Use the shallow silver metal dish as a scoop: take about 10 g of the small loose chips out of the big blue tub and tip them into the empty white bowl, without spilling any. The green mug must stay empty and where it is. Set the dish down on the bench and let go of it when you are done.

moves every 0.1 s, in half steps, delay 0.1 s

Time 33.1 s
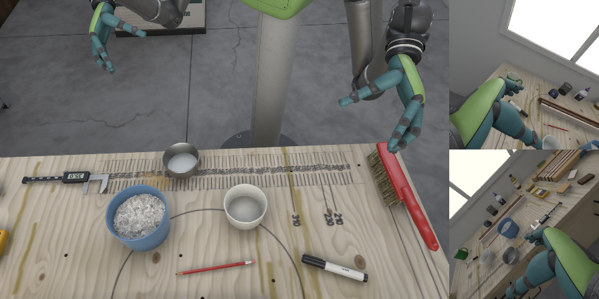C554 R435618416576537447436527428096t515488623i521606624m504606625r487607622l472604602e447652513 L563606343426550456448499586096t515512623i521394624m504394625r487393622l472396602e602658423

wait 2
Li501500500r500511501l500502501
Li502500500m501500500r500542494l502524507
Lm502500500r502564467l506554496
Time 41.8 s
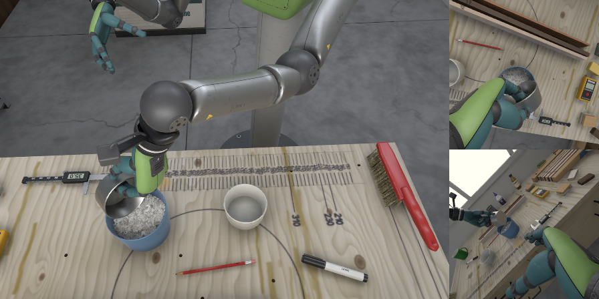C554 R435618416576537447436527428096t515488623i521606624m504606625r487607622l472604602e447652513 L445624327419550530468419548000t517455620i523442624m509444624r490457556l478458551e535608379

L500500500t502476487m496516490
hold
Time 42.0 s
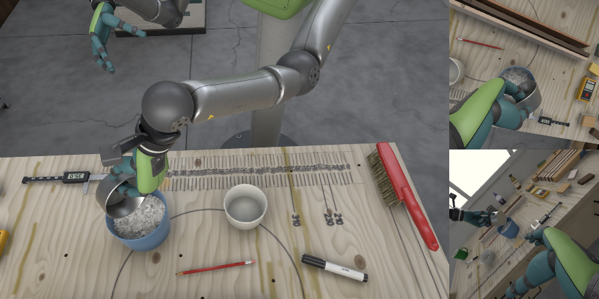C554 R435618416576537447436527428096t515488623i521606624m504606625r487607622l472604602e447652513 L445624327419550530468418548000t517455620i523442624m509444624r490457556l478458551e535609379

L500500497506498501500
L503500493512492504500
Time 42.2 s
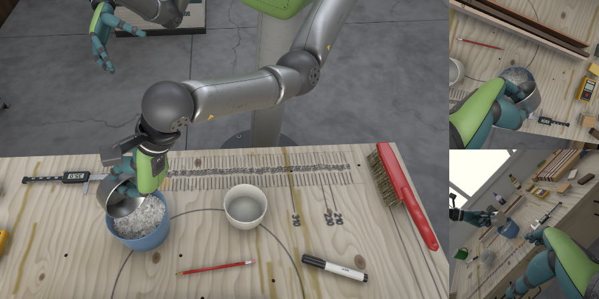C554 R435618416576537447436527428096t515488623i521606624m504606625r487607622l472604602e447652513 L445624327419550530468418548000t516455620i522442624m504444624r490457556l478458551e535609379

L506504491520488508500m502515491
L509510489527484511500
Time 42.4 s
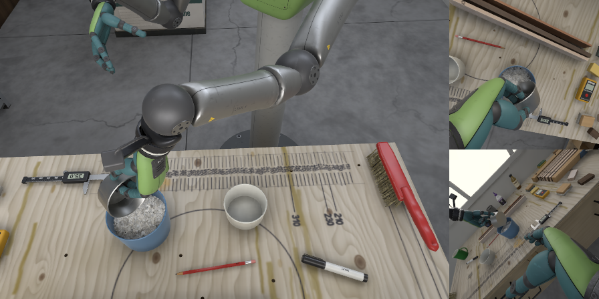C554 R435618416576537447436527428096t515488623i521606624m504606625r487607622l472604602e447652513 L445624326417548530467416544000t516455620i522442624m503444623r490457556l478458551e535608379

L510518486529482514500
L512526486527484518500
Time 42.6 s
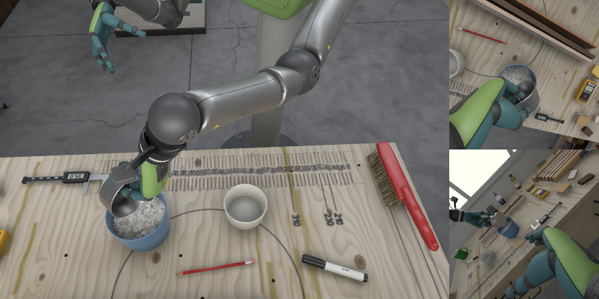C554 R435618416576537447436527428096t515488623i521606624m504606625r487607622l472604602e447652513 L446624325414541529469411533000t516455621i522442624m501445623r490457556l478458551e535608379

L514536488525486522500
L515544490524488524500
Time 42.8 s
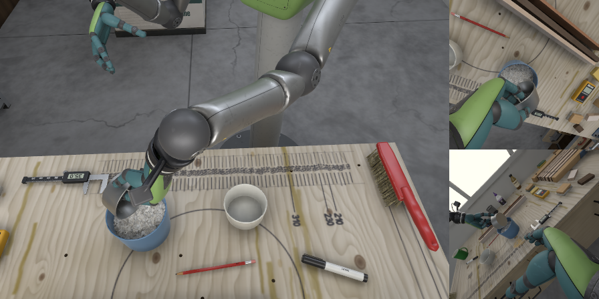C554 R435618416576537447436527428096t515488623i521606624m504606625r487607622l472604602e447652513 L447626324410533528473406522000t516455621i522442624m501445623r490457556l478458551e536610379

L514544493518490522500
L511542495510492515500
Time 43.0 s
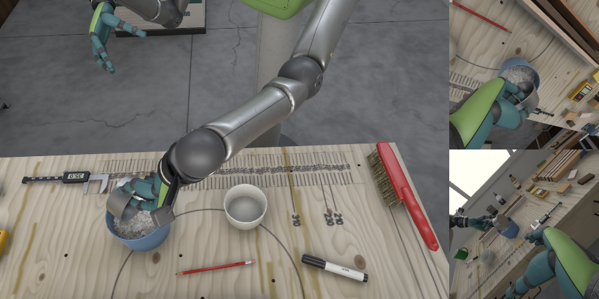C554 R435618416576537447436527428096t515488623i521606624m504606625r487607622l472604602e447652513 L448631322406522526481403512000t516455621i522442624m501445623r490457556l478458551e538614380

L511534495
L514528493502502499500t502476487i498518492
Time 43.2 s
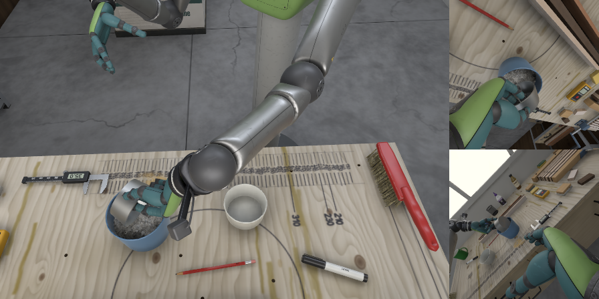C554 R435618416576537447436527428096t515488623i521606624m504606625r487607622l472604602e447652513 L449635322404515524486401507000t516455621i522442624m501445623r490457556l478458551e540618381

L513520494496504491500
L505512497490502482500
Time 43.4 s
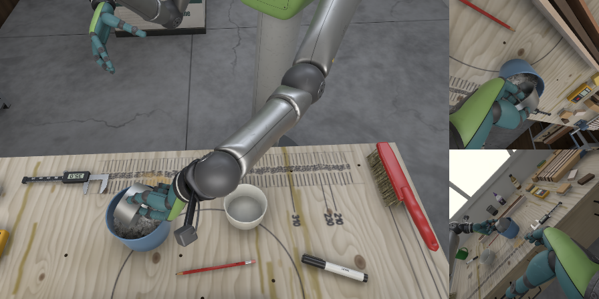C554 R435618416576537447436527428096t515488623i521606624m504606625r487607622l472604602e447652513 L451638321404515524486401507000t516456621i521442624m501446623r490457556l478458551e541619381

L498508501486502473500
L495506503483502468500t501475487i500519491
